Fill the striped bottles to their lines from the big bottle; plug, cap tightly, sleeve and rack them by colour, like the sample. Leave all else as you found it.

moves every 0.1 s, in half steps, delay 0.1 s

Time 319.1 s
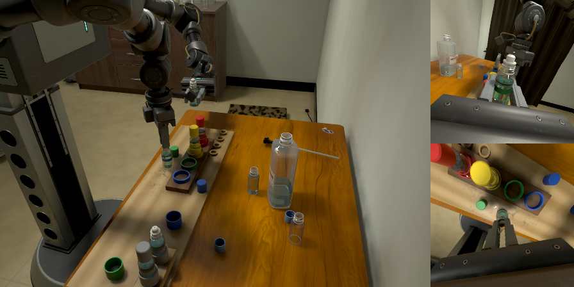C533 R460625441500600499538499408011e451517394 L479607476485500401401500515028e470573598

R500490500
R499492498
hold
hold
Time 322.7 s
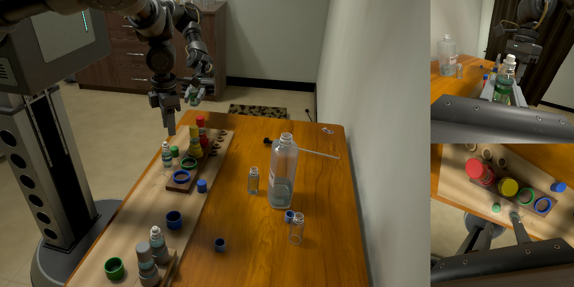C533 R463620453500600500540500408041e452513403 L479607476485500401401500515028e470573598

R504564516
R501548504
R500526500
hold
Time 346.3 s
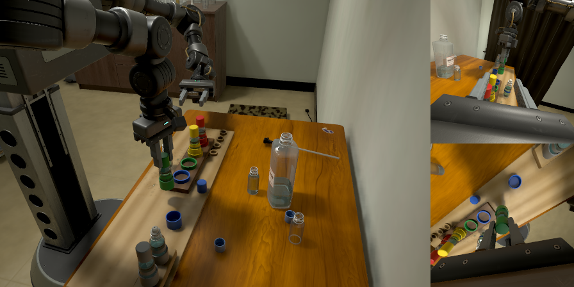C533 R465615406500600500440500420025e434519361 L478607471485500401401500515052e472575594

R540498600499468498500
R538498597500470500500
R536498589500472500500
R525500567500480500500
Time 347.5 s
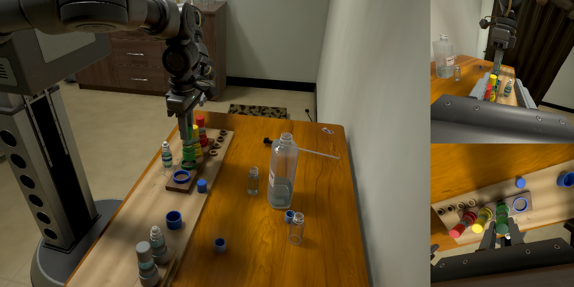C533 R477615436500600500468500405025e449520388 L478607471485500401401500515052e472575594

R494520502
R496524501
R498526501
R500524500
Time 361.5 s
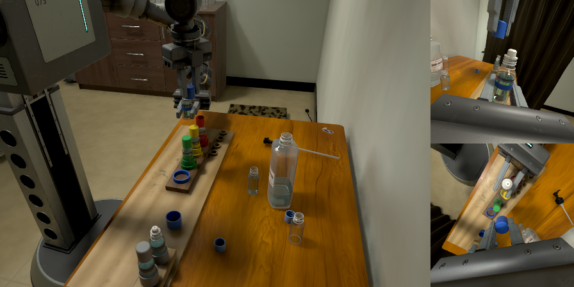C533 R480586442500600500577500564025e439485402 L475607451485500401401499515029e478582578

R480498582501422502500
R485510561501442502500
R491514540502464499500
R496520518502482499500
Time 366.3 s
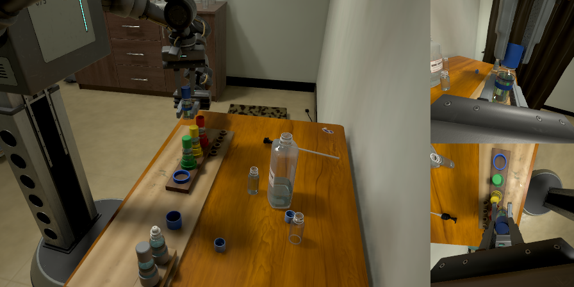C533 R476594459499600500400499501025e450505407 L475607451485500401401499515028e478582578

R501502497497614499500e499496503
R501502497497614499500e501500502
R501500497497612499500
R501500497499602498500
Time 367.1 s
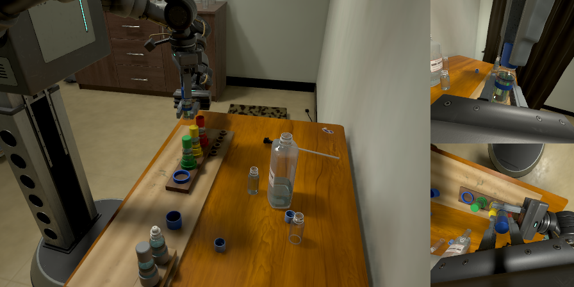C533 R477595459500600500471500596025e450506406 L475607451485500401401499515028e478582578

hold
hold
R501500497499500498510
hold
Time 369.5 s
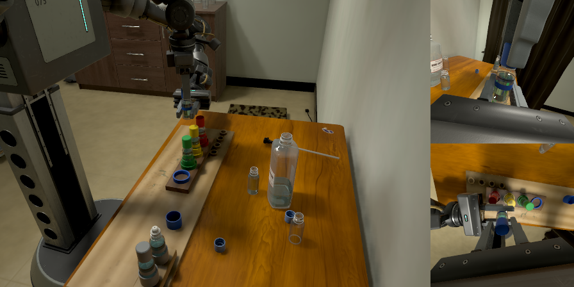C533 R477595459500600500520500402035e444490416 L475607451485500401401499515028e478582578

R499500498500380500500e501500497
R500498500500382500500
R498500501500380500500e503504497
R500500500500380500500e501504497
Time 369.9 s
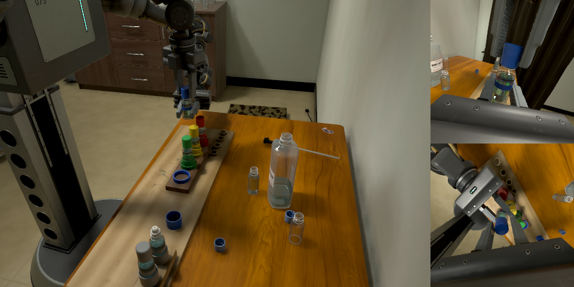C533 R477595458500600500585500448035e444490416 L475607451485500401401499515028e478582578

R500500500501380502500e501504497
R502500499500382500500e500500500
R500500500500390500500e502502499
R498500501500408500500
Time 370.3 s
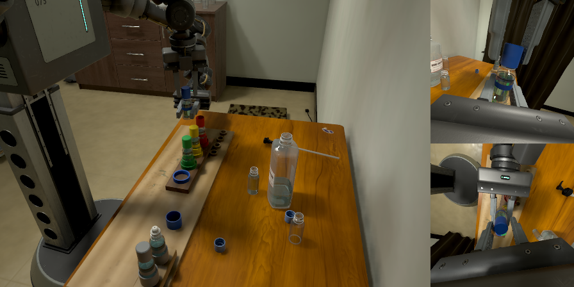C533 R477595458500600500598500518035e444490416 L475607451485500401401499515028e478582578

R500500500500436500475
R499500498500466500500
hold
hold
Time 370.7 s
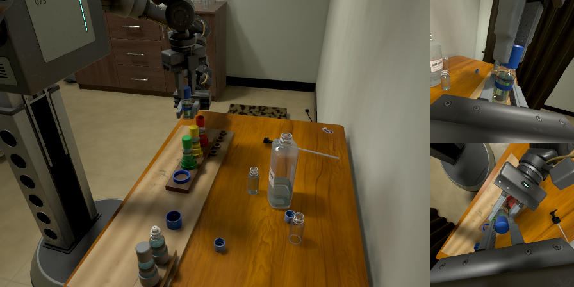C533 R477595459500600500579500562026e444489417 L475607451485500401401499515028e478582578

R500500500
hold
R500500500500518500500
R500500500500550500500
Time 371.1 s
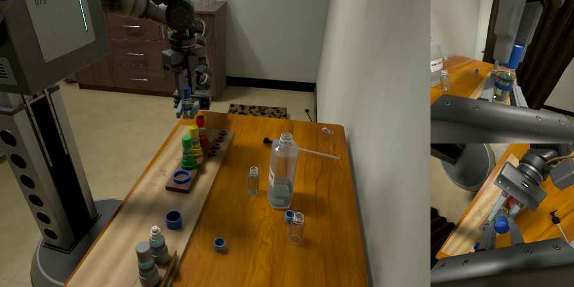C533 R477595458500600500579500561026e444489417 L475607451485500401401499515028e478582578

R500500500500582500500
R500500500500604500500
R500500500500612500500
R500500500502618499500
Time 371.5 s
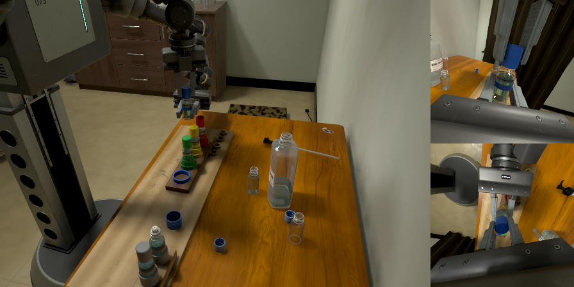C533 R476595458500600499600500507026e445492414 L475607451485500401401499515028e478582579

R501500502502616499500
R501500502502618499500e509522484
R503498501502616499500
R503498501502616499500
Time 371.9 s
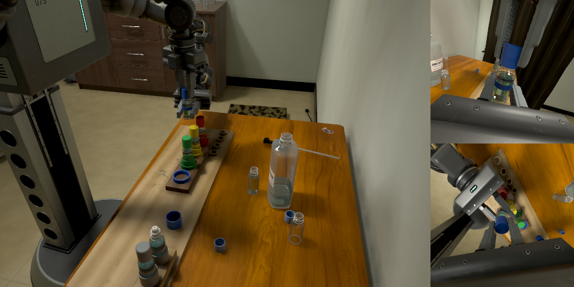C533 R476595458500600499574500433026e447497411 L475607451485501401401499515028e478581579

R502498499501618497500
R502500499501616497500
R502500499501616497500
R503500501501618497500e507522489
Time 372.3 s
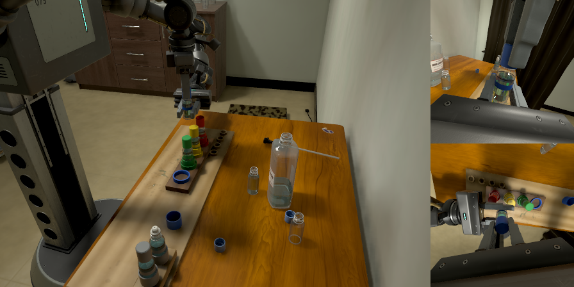C533 R476595458499600499503499400026e449502408 L475607451485501401401499515028e478581579

R504498500501616497500e500504496
R504498499501618497500e499498496
R504498499501616497500e499498496
R502498499499618498500e499498498
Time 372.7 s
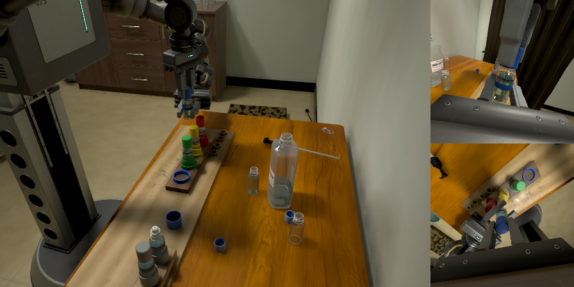C533 R476595459499600500429499429026e450505407 L475607451485501401401499515028e478581578

R504498499499616498500
R504498499499618496500e499498498
R503500497499612496500e499498498
R501498497499604496500e499498498
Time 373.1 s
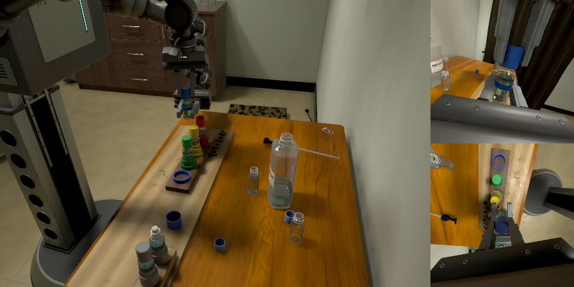C533 R476595459499600500400499492026e450506407 L475607451485500401401500515028e478581578

R501498497499592498500e497490503
R501498497499582498500
R502498499499560498500
R503498501499532498500
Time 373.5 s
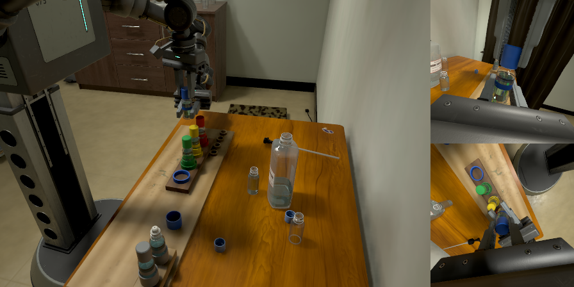C533 R476595458499600500415499553026e450505407 L475607451484500401401499516028e478581578

hold
hold
R503498501499502498500
hold
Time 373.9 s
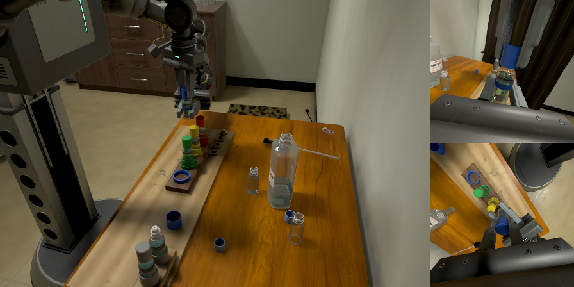C533 R476595458499600500423499564025e450506407 L475607451484500401401499516028e478581578

L497502499502498499524
hold
hold
hold
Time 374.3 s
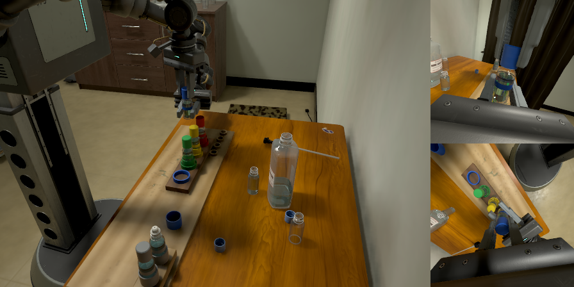C533 R476595458499600500423499564025e450506407 L475607451484500401401499516028e478581578

hold
hold
hold
hold
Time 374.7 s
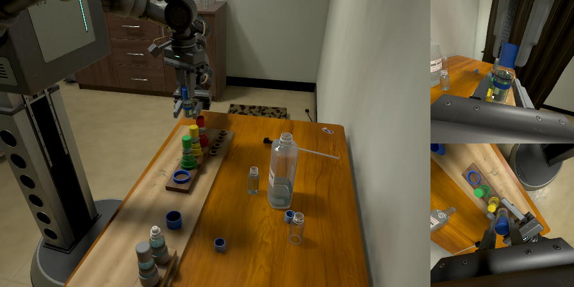C533 R477595458500600500424500565025e450506407 L475607451484500401401499516051e478581578

R497498499 L501500502
R497490493 L502500512
R499482479 L504500528
R497476452 L507498553
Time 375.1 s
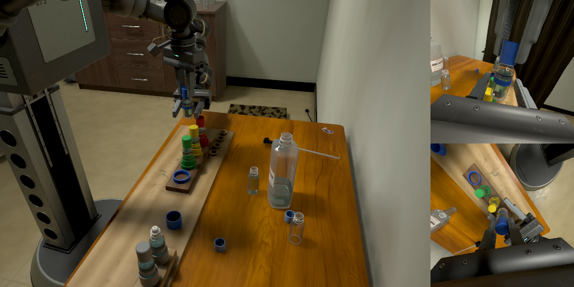C533 R477594457500600500424500565025e450505406 L475607453485501401401499515052e478581579

R493476426e477476432 L511496575500500500518e482470560
R491482401e469480413 L519490589e478460572
R490492388e467490406 L524482593e474456572
R490500382e464498405 L529474594e471452571
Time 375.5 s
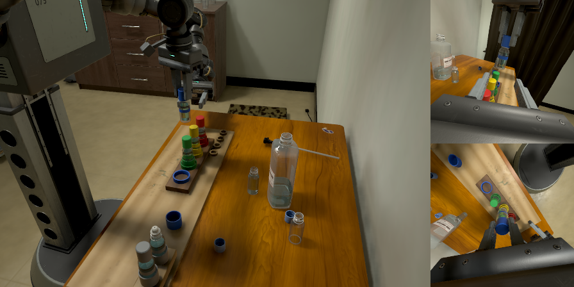C533 R475590442500600500424500565025e446501394 L478606468485501401401499515062e474576590

R492502381e458498407 L534466592e471448566
R491506384e457502414 L534464585e471452558
R492514388e457510420 L531468578e471460549
R492534394e464522428 L524476557e478470534
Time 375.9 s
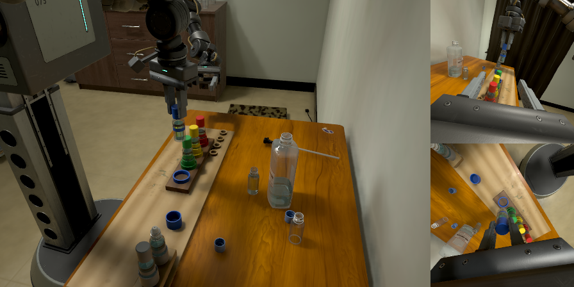C533 R474591418500600500424500565025e438501375 L485600486485501401401499515070e468566604

R492552400e469534435 L516486537
R492566405e473544440 L509494518
R493572408e475548445
R494572417e478548453
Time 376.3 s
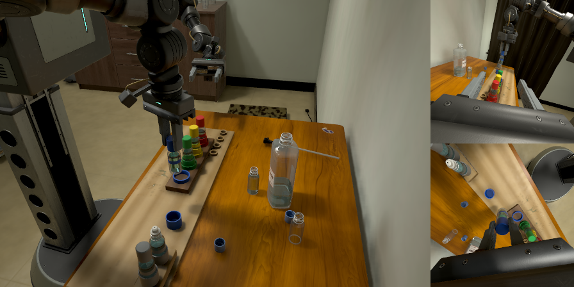C533 R472602398500600500424500565025e431507362 L488597493485501401401499515070e465562609

R495568425e478544459
R495554446
R497536469
R499516485
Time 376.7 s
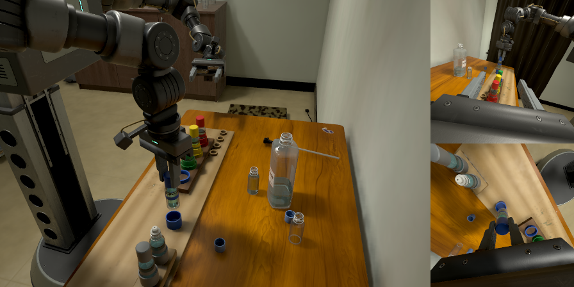C533 R471614385500600500424500565025e427516354 L488597493485501401401499515070e465562609

hold
hold
R501500502
hold
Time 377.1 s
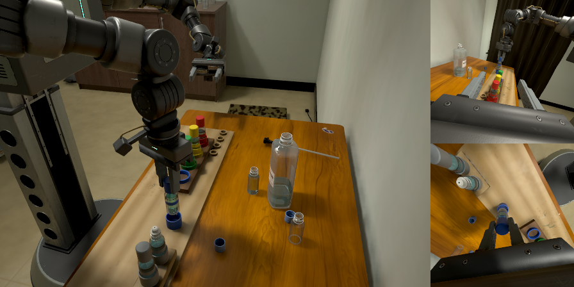C533 R471616384500600500424500565025e427518353 L488597493485501401401499515070e465562609

hold
hold
R498504501
R498512501
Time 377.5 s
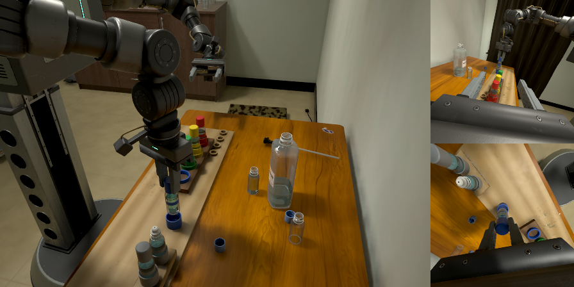C533 R471616384500600500424500565025e427518353 L488597493485501401401499515070e465562609

R497522499
R497528499
R497530499
R498528501
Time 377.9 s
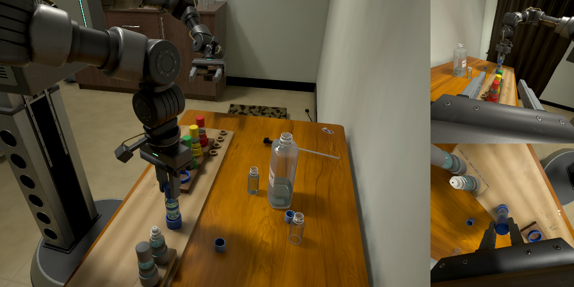C533 R471620384500600500424500565025e428521353 L488597493485501401401499515070e465562609

R498530501
R500534500
R500530500
R499522498
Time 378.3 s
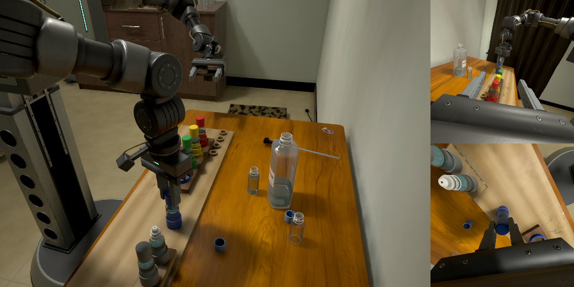C533 R471626384500600499424500565025e429525353 L488597493485501401401499515070e465562609

R499514498
hold
hold
R499510498 L501500497
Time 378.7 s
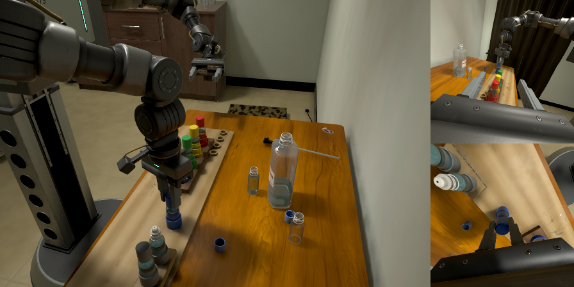C533 R471627384500600499424500565025e429526353 L487597493485501401401499515070e465562609

hold
R498504501
R499494503
R499478515
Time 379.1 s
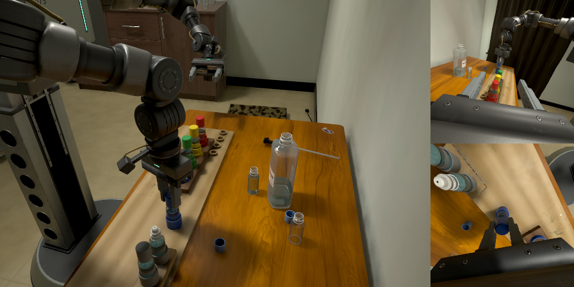C533 R471627384500600499424501565025e429526353 L487597493485501401401499515070e465562609

R501460532e508468514
R502452557e519462529
R502454578
R503464593
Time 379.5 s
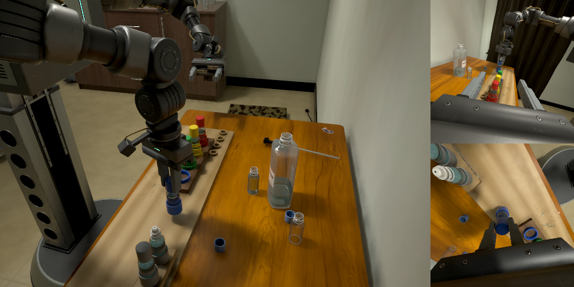C533 R471619392500600500424500565025e430521355 L487597493485501401401499515070e465562609

R505474599
R504486597
R503494593e540496560
R501498577e532498552
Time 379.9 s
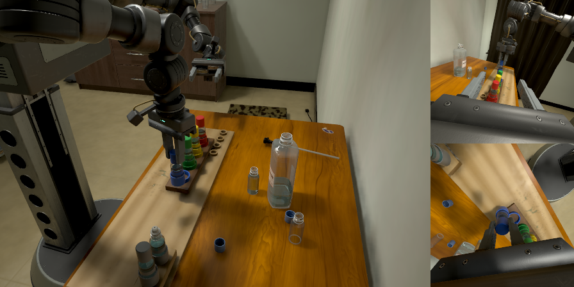C533 R472615411500600499424500565025e438518366 L488597493485501401401499515070e465561609

R501500553e522500536
R500500530e511500519
R500500511502500499500
hold
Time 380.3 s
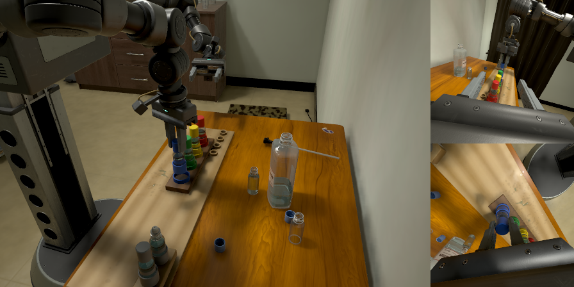C533 R472615421500600500424500565025e443518375 L488597493485501401401499515070e465561609

hold
hold
hold
R503506501
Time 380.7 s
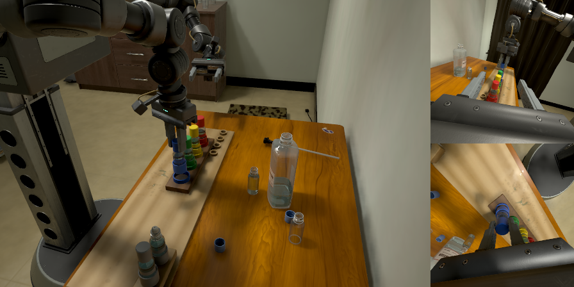C533 R472615421500600500424500565025e443518374 L487597493485501401401499515070e465561609

R503512501
R503520501
R502524499
R502526499
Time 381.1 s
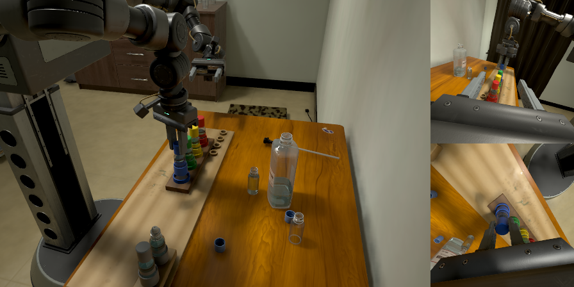C533 R472617422500600500424500565025e444520375 L487597493485501401401499515070e465561609

R502524499
R500518500
R500512500
hold
